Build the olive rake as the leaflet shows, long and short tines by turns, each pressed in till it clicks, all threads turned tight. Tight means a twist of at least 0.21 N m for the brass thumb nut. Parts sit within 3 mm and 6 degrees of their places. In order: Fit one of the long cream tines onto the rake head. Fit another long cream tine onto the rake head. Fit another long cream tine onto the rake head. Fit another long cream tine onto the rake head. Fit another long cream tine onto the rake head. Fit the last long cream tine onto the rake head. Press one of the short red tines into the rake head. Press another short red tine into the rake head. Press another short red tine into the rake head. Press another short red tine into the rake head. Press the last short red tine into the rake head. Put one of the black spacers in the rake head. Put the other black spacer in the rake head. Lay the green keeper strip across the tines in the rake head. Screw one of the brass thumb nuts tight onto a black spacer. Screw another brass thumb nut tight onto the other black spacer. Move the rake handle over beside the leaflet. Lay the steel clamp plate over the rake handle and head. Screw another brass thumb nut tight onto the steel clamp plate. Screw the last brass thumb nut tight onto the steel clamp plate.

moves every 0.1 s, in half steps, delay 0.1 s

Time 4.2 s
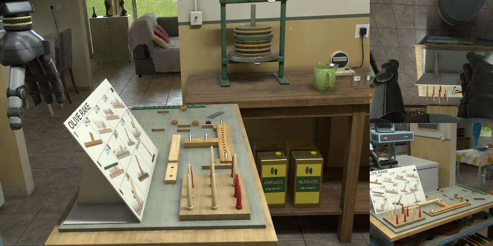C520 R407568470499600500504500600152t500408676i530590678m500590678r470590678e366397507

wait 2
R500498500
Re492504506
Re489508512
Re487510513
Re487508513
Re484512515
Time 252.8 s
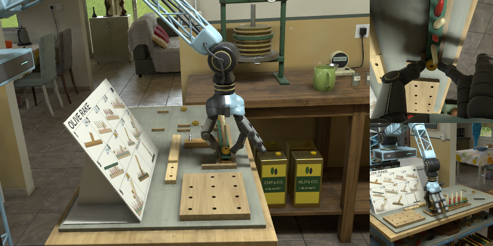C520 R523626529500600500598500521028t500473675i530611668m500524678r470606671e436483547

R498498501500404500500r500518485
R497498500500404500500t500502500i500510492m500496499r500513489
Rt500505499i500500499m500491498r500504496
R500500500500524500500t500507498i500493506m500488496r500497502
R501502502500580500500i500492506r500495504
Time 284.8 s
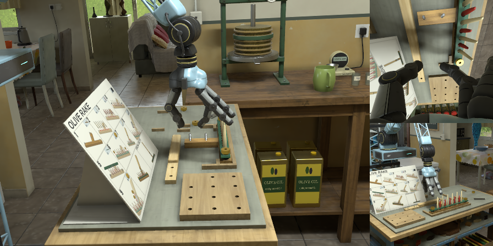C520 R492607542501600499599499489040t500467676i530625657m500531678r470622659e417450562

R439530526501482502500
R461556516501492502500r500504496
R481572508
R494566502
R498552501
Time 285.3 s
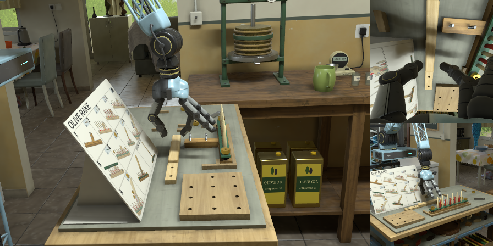C520 R483620547500600500600500497040t500467676i530625657m500531678r470622659e420454561

R500530500500500500500
R500512500
hold
hold
R500520500
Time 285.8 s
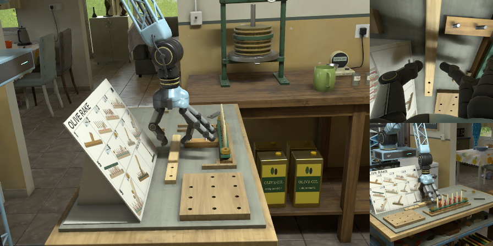C520 R483624547500600500600500497040t500467676i530625657m500531678r470622659e422457561

R498540501
R498546501
R500538500
R500528500
R500520500
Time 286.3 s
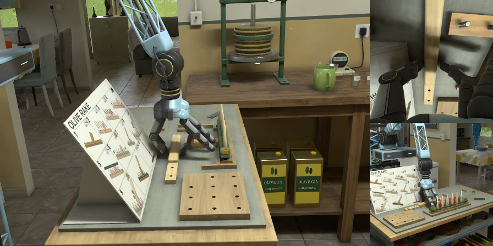C520 R483634547500600500600500497040t500467676i530625657m500531678r470622659e427464560

hold
hold
Rt500503500m500498500r500503498
Rt500504500m500496500
hold
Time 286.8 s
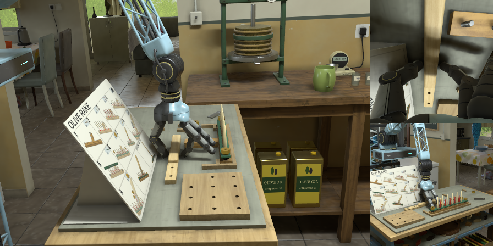C520 R482635547500600500600500497038t500468676i530625657m500529678r470623658e428465560

Rt500505500m500496500
Rt500505500m500496501
Rt500505500m500496501
Rt500506500m500496501
Rm500498500
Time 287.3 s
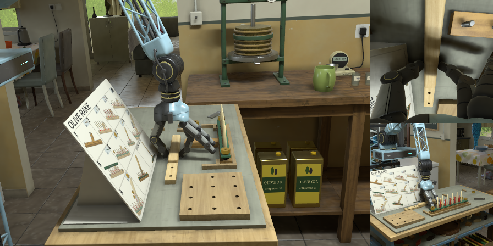C520 R482635547500600500600500497030t500470677i530625657m500524679r470625657e428465560

Rt500506499m500500499
Rt500507498i500499501m500490497r500499501
Rt500517493i500494505m500474489r500494505
Rt500527489i500493506m500460481r500493506
Rt500530487i500493506m500459478r500492506
Ri500492506r500492506
Ri500492506r500492506
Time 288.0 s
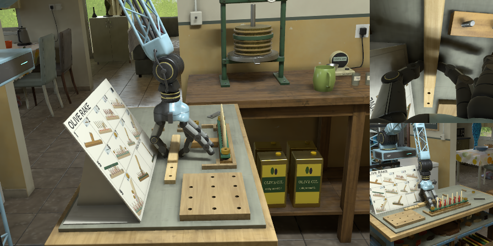C520 R482635547500600500600500497025t500473676i530618663m500521678r470617663e428465560

Rt500528488i500492506r500492505
Ri500492505r500492505
R501496502t500532486i500492505m500454474r500492505
R501486502t500533485m500453473r500492505
R500474500i500494504m500453472r500492505
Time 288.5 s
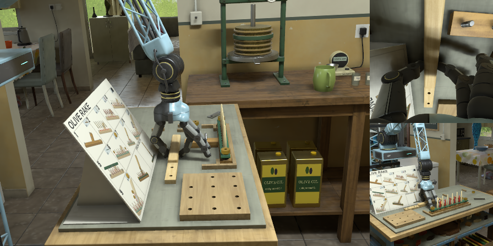C520 R483635547500600500600500497025t500473675i530606671m500521678r470606671e427464560

R499466498i500494503r500491504
R499462498
R500462500i500499500r500495502
R498472501i500498501
R500486500i500497501
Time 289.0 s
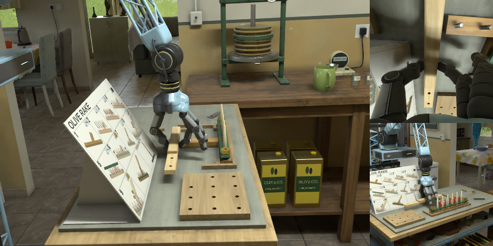C520 R483626547500600500600500497025t500473675i530600674m500521677r470595676e423457561

hold
hold
Ri500498501
R498488504500498500500
R495472509500496500500
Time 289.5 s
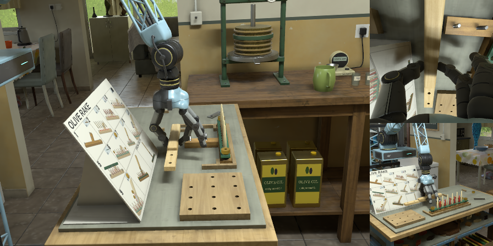C520 R483625547500600500600500497025t500473675i530596676m500521677r470595676e422456561

R491468515500482500500
R489482519500458500500
R487496523500440500500
R486500527500436500500
R482500532500436500500
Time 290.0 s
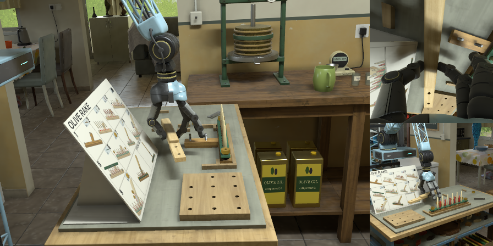C520 R480620552501600500595499531025t500473675i530595676m500521677r470595676e419452559

R482500532500436500500
R485500532502436499500e494494489
R482500532502436499500e496494488
R482500532500436500500
R482500532500436500500
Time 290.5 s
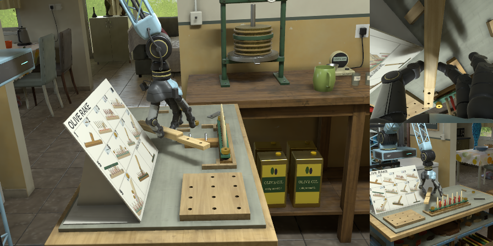C520 R475621561501600501560498580025t500473675i530595676m500521677r470595676e417450556

R482502532501438502500
R484502531503440500500
R487500526503450500500
R491500517500464500500
R495500509500478500500
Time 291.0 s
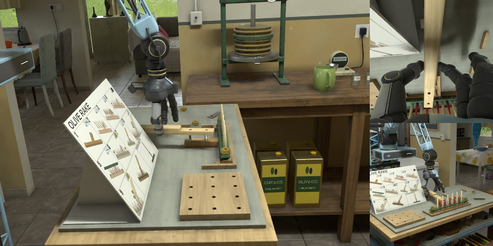C520 R471621569500600503510497599025t500473675i530595676m500521677r470595676e417450552

R497500505
hold
hold
hold
R500508503
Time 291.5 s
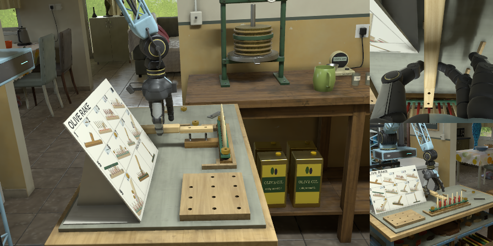C520 R471621570500600503503497600025t500473675i530595676m500521677r470595676e417450551

R499516506
R499520506
R500520503
R499520498
R499520498
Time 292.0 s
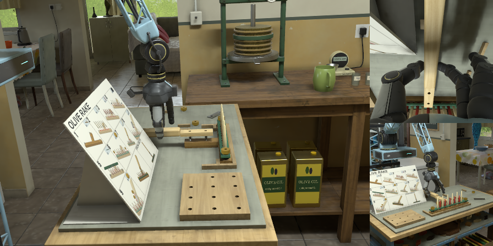C520 R471626571500600503504497600025t500473675i530595676m500521677r470595676e420454552

R500518500
R500516500
R500510500
hold
hold
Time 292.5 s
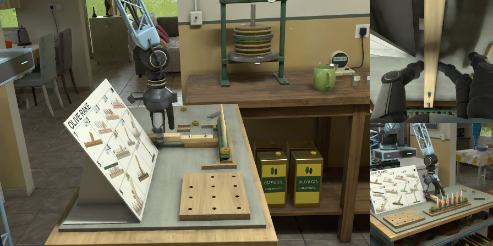C520 R471630571500600503504497600025t500474675i530595676m500521677r470595676e422457553

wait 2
R499502498t500517494m500474489
Rt500501500m500499500
R500500500t500499500m500500501
Rm500500499
R500502500t500499500m500500499
Rm500500499
Rt500495500i500502499m500504500r500502499
Rt500494500i500516492m500506500r500515492
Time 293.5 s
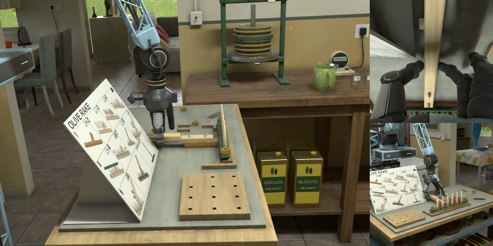C520 R471630570500600503504497600030t500471676i530595676m500525678r470595676e422457553

Rt500494500i500520488m500506500r500517491
Rt500498500i500521486m500503500r500517490
Rt500501500i500512490r500515489
Ri500511491r500513490
Ri500509493r500510492
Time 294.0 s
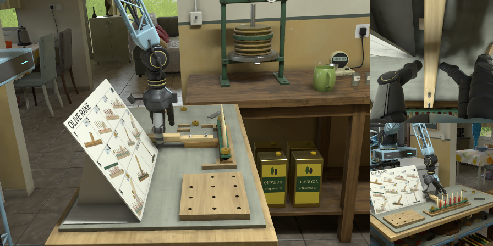C520 R471630570500600503504497600041t500466676i530613666m500530678r470616664e422457553

R500498500i500507495
Ri500505496r500503498
Ri500505495
R500496500
R500492500
